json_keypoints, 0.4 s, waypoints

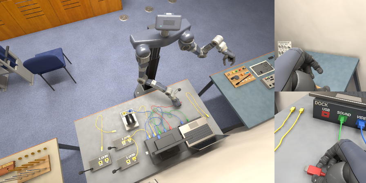R 466 97 15, 0 50 -86, 100 1 0, 5, tips 15 31 124, 16 59 125, 6 43 73, -10 41 65, -21 39 59. L 412 469 477, 47 2 -88, -60 -72 -34, 17, tips 15 -24 124, 16 -69 125, 6 -44 74, -10 -40 66, -21 -39 59. Base. Camera 793 -548 1477, -40 16 -90, 38 93 0
{"right": {"points": [466.4, 36.3, 118.7, 453.7, 96.4, 14.8, 479.1, 96.6, 14.9], "thumb": [15.2, 30.8, 123.9], "index": [15.7, 59.0, 125.2], "middle": [6.2, 43.4, 73.3], "ring": [-9.9, 40.5, 65.4], "little": [-21.5, 39.2, 58.6]}, "left": {"points": [355.6, 466.3, 582.7, 400.8, 455.7, 470.5, 423.1, 482.4, 483.1], "thumb": [15.3, -24.4, 124.2], "index": [15.6, -69.2, 125.3], "middle": [6.0, -43.6, 74.0], "ring": [-9.8, -40.1, 66.4], "little": [-21.3, -38.7, 59.3]}, "base": [0.0, 0.0, 0.000]}

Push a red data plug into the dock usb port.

{"right": {"points": [466.4, 36.3, 118.7, 456.4, 96.5, 14.9, 476.4, 96.6, 15.0], "thumb": [17.1, 51.2, 116.2], "index": [19.3, 38.9, 117.2], "middle": [6.2, 43.4, 68.7], "ring": [-9.8, 40.4, 61.1], "little": [-20.0, 39.9, 54.4]}, "left": {"points": [355.7, 466.3, 582.8, 400.8, 455.7, 470.6, 423.1, 482.4, 483.1], "thumb": [15.4, -24.2, 124.2], "index": [15.4, -69.3, 125.3], "middle": [5.9, -43.5, 73.9], "ring": [-9.8, -40.1, 66.6], "little": [-21.6, -39.4, 59.2]}}
